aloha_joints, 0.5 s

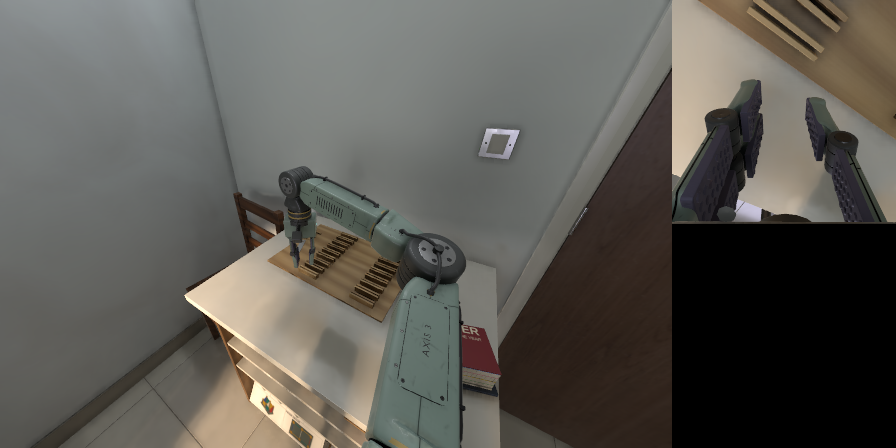R joints 19 101 -81 81 100 -101 52, 756 222 115, 0 0 -100, 20 -98 0, 32. Torso joints 617. Base. Camera 244 18 552, 85 17 -50, 20 -98 0
[0.328, 1.760, -1.412, 1.415, 1.738, -1.755, 0.912, 0.27, 0.617, 0.000, 0.000, 0.000]

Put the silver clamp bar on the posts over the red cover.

[0.325, 1.760, -1.413, 1.414, 1.737, -1.756, 0.913, 0.27, 0.617, 0.055, 0.093, -0.064]
